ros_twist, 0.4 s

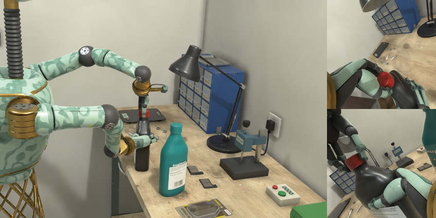R 489 126 129, 31 94 -17, 95 -31 -1, 53, tips 13 5 106, 18 71 107, 3 70 106. L 485 128 218, 0 0 -100, -20 -98 0, 33, tips 14 -16 104, 18 -62 105, 3 -60 105. Camera 106 -1180 726, 31 89 -34, 95 -31 6

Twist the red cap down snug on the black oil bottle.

right_twist: {linear: {x: 0.000, y: 0.001, z: 0.000}, angular: {x: 0.00, y: 0.00, z: 0.00}}
right_gripper: {position: 0.038}
right_thumb: {thumb_x: 0.000, thumb_y: 0.000, thumb_z: 0.000}
right_index: {index_x: 0.000, index_y: 0.000, index_z: 0.000}
right_middle: {middle_x: 0.000, middle_y: 0.000, middle_z: 0.000}
left_twist: {linear: {x: -0.002, y: 0.000, z: -0.002}, angular: {x: 0.00, y: 0.00, z: -1.54}}
left_gripper: {position: 0.017}
left_thumb: {thumb_x: -0.001, thumb_y: -0.001, thumb_z: -0.002}
left_index: {index_x: 0.000, index_y: 0.000, index_z: 0.000}
left_middle: {middle_x: -0.001, middle_y: 0.002, middle_z: -0.002}
